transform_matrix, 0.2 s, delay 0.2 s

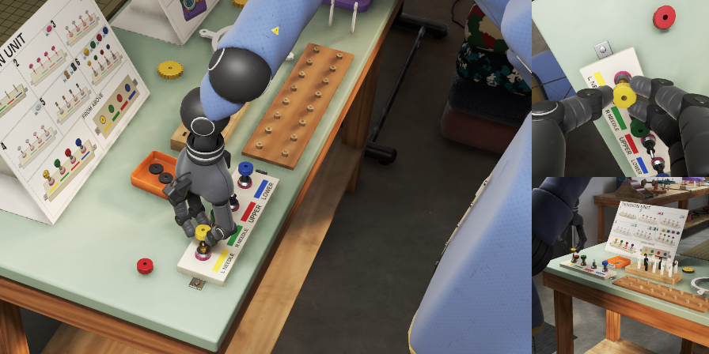R 533 240 948, 0 0 -100, 98 -21 0, 15, tips 0 -18 176, 15 19 177, -15 19 178. Base. Camera -86 1071 2071, 37 -62 -69, -82 -56 6
matrix: 0.214 0.977 -0.003 0.533 0.977 -0.214 -0.003 0.240 -0.003 -0.002 -1.000 0.948; gripper: 0.015; thumb: 0.000 -0.018 0.176; index: 0.015 0.019 0.177; middle: -0.015 0.019 0.178
base: 0.000 0.000 0.000

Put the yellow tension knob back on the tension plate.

matrix: 0.214 0.977 -0.002 0.532 0.977 -0.214 -0.001 0.240 -0.002 -0.001 -1.000 0.945; gripper: 0.000; thumb: 0.000 -0.010 0.173; index: 0.015 0.013 0.176; middle: -0.015 0.012 0.175
